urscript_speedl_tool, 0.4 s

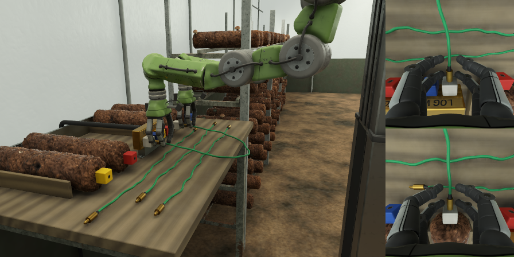R -29 345 1263, 5 100 -2, -30 0 -95, 22, tips 19 -20 147, 18 18 146, -18 19 146, -18 -19 147. L -118 334 1006, 3 100 -2, -38 0 -93, 22, tips 19 20 147, 18 -19 146, -18 -19 146, -18 19 146. Base. Camera 400, -1 28 96, 100 3 0

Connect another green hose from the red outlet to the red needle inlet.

speedl(in_tool([0.000, 0.001, -0.001, 0.00, 0.00, 0.00]), a=5) # right
rq_move(211) # right
set_thumb([0.000, 0.003, -0.001]) # right
set_index([0.000, -0.004, 0.000]) # right
set_middle([0.000, -0.003, 0.000]) # right
set_ring([0.000, 0.004, -0.002]) # right
speedl(in_tool([0.000, 0.000, -0.001, 0.00, 0.00, 0.00]), a=5) # left
rq_move(209) # left
set_thumb([0.000, -0.003, -0.001]) # left
set_index([0.000, 0.002, 0.001]) # left
set_middle([0.000, 0.000, 0.000]) # left
set_ring([0.000, -0.004, -0.001]) # left
set_base([0.000, 0.000, 0.000])
